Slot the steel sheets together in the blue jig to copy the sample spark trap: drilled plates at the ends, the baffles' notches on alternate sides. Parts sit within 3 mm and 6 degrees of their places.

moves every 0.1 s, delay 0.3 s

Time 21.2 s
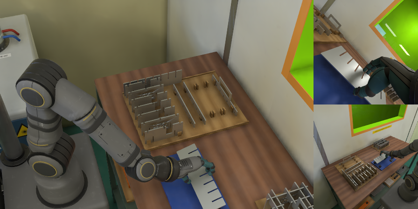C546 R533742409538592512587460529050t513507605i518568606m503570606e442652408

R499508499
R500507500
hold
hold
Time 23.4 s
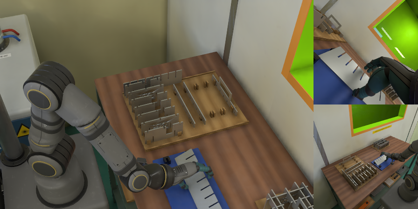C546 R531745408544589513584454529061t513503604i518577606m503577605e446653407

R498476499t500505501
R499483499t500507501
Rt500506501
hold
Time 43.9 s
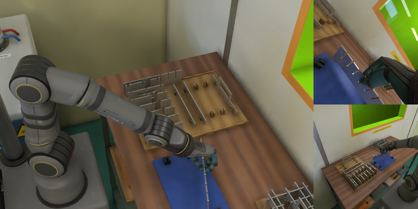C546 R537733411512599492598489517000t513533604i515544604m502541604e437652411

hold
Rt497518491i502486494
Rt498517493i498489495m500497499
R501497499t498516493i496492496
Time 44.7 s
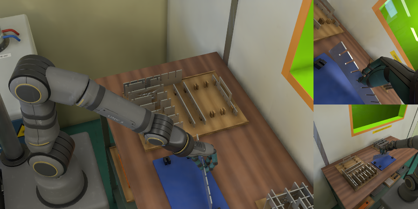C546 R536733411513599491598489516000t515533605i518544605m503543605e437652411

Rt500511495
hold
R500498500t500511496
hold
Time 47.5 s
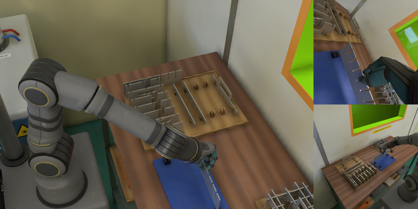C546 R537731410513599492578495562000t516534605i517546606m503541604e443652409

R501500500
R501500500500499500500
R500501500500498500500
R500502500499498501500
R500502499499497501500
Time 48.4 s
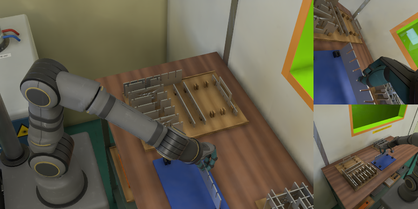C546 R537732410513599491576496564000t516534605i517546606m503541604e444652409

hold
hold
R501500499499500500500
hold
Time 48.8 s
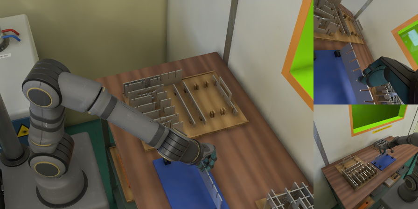C546 R537733410512599492575497566000t517534605i517546606m504541604e445652409

hold
R501501500
R500502500
R500504500
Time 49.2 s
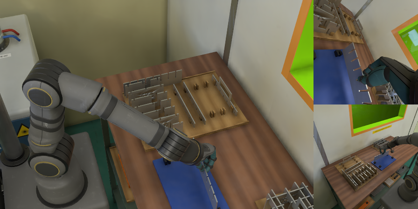C546 R537733410512599491575497566000t518534605i517546606m504540604e445652409

R500505500
R500506500t498511496i500493497m500497498
hold
hold
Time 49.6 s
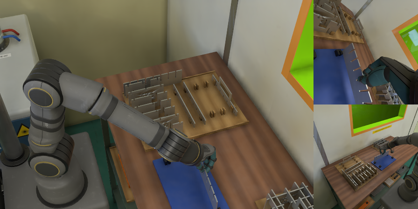C546 R537734410512599491575497566000t518534605i517546606m504540604e445653409

hold
hold
hold
R501498500
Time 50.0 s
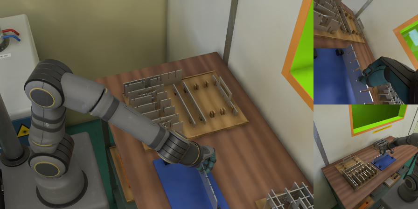C546 R537736410512599491575497566000t518534605i517546605m504540603e446653409

R501497500500501501500
R501496499501502501500
R501496499503504502500
R502497498504506503500
R502499498506509503500
R502501497506510504500
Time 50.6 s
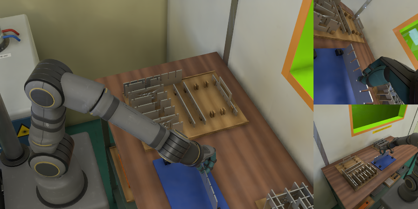C546 R537735410511599491576497565000t518534605i517546605m504540603e446653409

R502504498
R501507498
R501508499
R500507500
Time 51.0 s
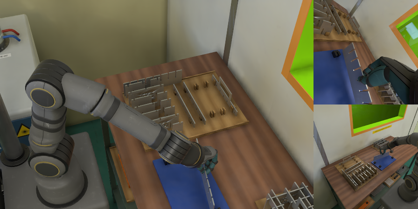C546 R537735409507600496581497558000t518535604i517546605m504540603e447653409

R500505500
R500503500
hold
hold
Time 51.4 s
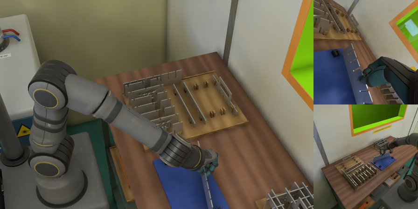C546 R537737409506600497583497556000t518534605i517546605m504540603e448653409

hold
R501501500t499505499i500496499m500499500
Rt500499500i500499500m500499500
Ri500501500m500501500
Rt500499500i500502500m500502500
Rt500499500i500503500m500503500
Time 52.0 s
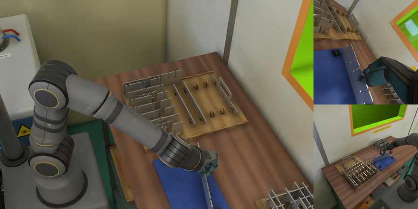C546 R537738409506600497583497556000t518534605i517547606m504540604e448653409

Rt500498500i500503500m500504500
Rt497495500i500505500m500507501
Rt496495499i500503499m500507501
Ri500501500m499506502
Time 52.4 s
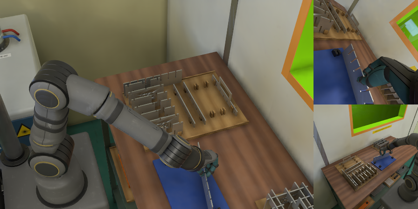C546 R537738409506600497582497556001t518532605i517549606m504543603e449653408

Rt497498500m499504501
R500500500501502500500
R500500500501506501500i501500500
R500500500501511501500
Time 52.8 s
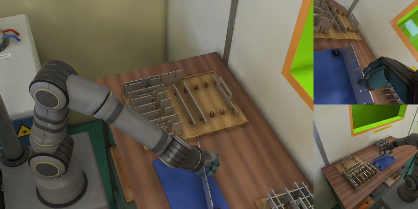C546 R537738409506600497582497556011t514527604i517552605m504550605e449653408

R501500500501516502500
R501501500501519502500
R501501500502521502500
R501501500502522502500
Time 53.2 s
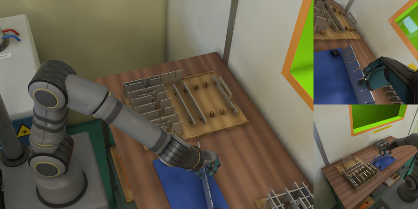C546 R537738409505600497586497551012t513527605i518552605m503551605e448653409

R500501500502522502500
R500501500502521502500
R501501500502518502500
R501500500502514501500
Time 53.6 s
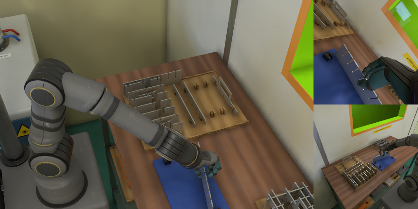C546 R537739409502600498596499528012t513527605i518552605m503551605e445653410

hold
hold
hold
hold
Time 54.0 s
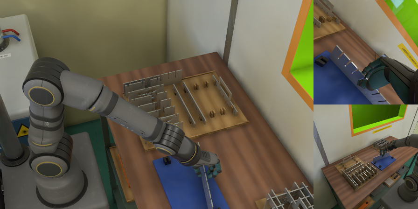C546 R537739409500600500599500512012t513527605i518552605m503551605e444652410

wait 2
Rt499506500i500494500m500495500
hold
Rt499506500i500494500m500495500
Rt500506500i500493500m500495500
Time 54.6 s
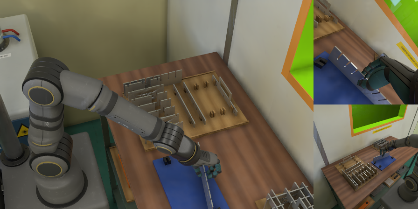C546 R537739409500600500599500510012t513527605i518552606m503551605e444652410

Rt500505500m500495500
Rt501505498i499497498m500499499
Rt501509496i499495497m500499498
R501498500t502513494i499494497m500499498
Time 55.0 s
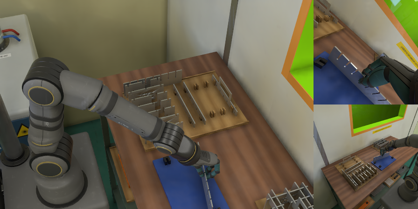C546 R537739409500600500599500510000t512532605i518545606m503546606e444652410

R501495500t501512495m500498498
R500491500i499492497m500496498
R500488499
R500486499t501510497
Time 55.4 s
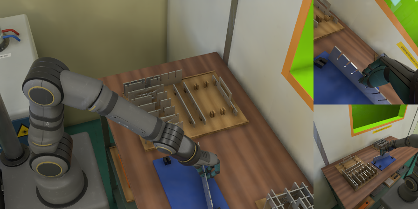C546 R537739409500600500599500510000t513534604i518545605m503546605e444652410

R501485499
R501487500
R500490500500498500500
R500494500500495501500
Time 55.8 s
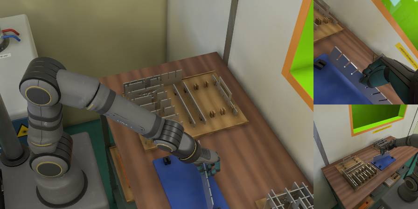C546 R537735409500600500599500510000t512534604i518545605m503545605e442652410

R500496500500492500500
R500498500500489500500
R499499501500487500500
R499499501500487500500
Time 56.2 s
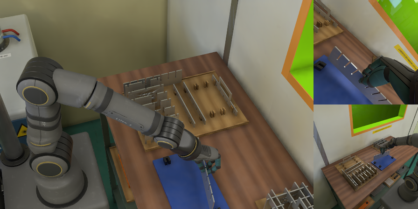C546 R537733409500600500599500513000t512534605i518545605m503545605e441652410

R499499501500488500500
R500499500500491500500
R500499500500494500500
hold
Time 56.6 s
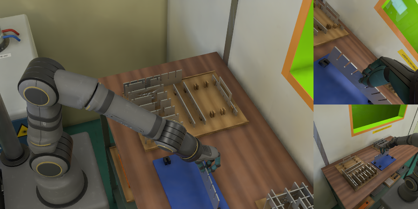C546 R537733409500600500597500526000t512534605i518545605m503545605e442652410

hold
hold
hold
R501500501501500499500
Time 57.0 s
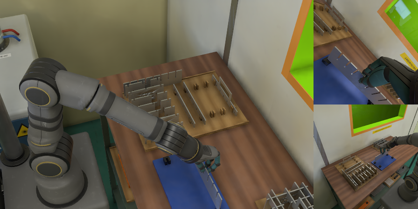C546 R537733409500600500595500532000t512534605i518545605m503545605e443652409

R501501501502500497500
R500502500
R500503500
R500504500
R500505500
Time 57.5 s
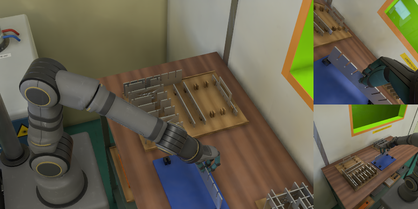C546 R537733410501600501595499532000t512534605i518545605m503545605e443652409

R501506500
R500506499
hold
R500502500
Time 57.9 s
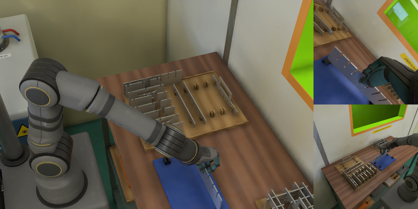C546 R537735410503600502595497532000t512534605i518545605m503545605e444652409

hold
hold
Rt501511496m501497499
hold
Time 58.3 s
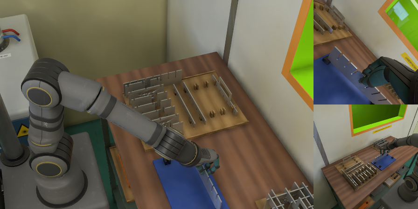C546 R537736410503600502595497532000t512534605i518545605m503545605e444652409

R501500499
R501502499
R500504499
R500506499
R500507500
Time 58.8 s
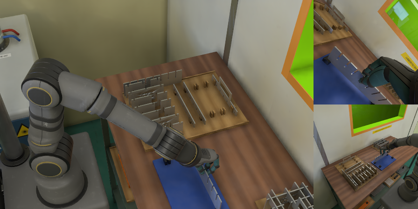C546 R537736410503600502595497532000t512534605i518545605m504546605e444652409

hold
R500503500
hold
hold
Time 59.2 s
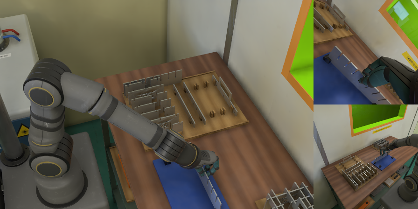C546 R537739410503600502595497532000t512534605i518545605m504546605e446653409

hold
R501500500t501508497i500494498m500498499
Rt500503499i500498499m500499499
Rt500499500i500501500m500501500
Rt500499500
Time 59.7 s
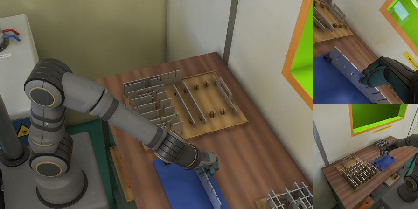C546 R537739410503600502595497532000t512534605i518545605m504546605e446653409

Rt500498500i500502500m500502500
Rt500498500i500503500m500503500
Rt500496500i500504500m500504500
Rt500496500m500503500
hold
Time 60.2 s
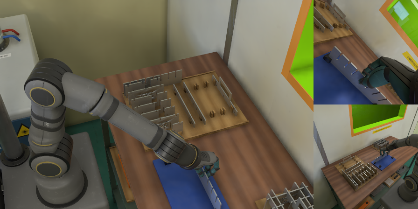C546 R537739410503600502595497532003t512531605i518547605m504548605e446653409

Rt501499500
R500499499
R500491499
R500482500500499500500
R498471506500497500500
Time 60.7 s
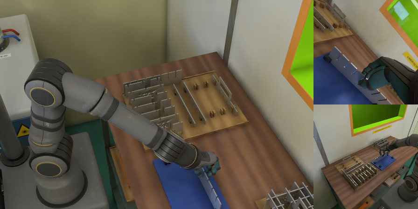C546 R537739410503600502595497532010t512528605i518550605m504550605e446653409

R495466515500493500500
R489471529499487499500
R483479542498481499500
R479489550498477499500
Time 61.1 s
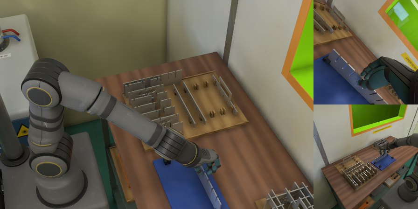C546 R536734410503600502594497534010t513528605i518550606m504551605e442652409

R478494555498475499500
R477498556498474499500
R477499557498474499500
R477500557498474499500
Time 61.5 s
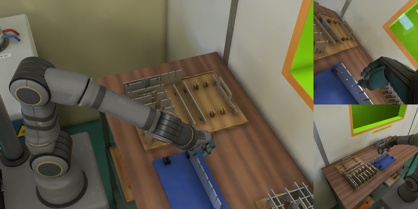C546 R531727423504600501586497551010t513528605i518550606m504551605e436652410

R477499557498474499500
R477500557498473499500
R476500556498473498500
R477500556498474498500
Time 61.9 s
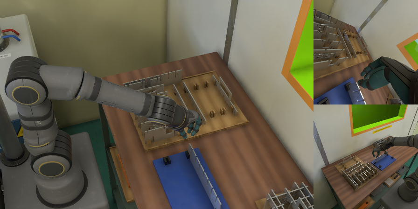C546 R524727440505600499569497572010t513528605i518550606m504551605e434652410

R476500556499474498500
R476500557499474498500
R477500557499474498500
R477499556499474498500
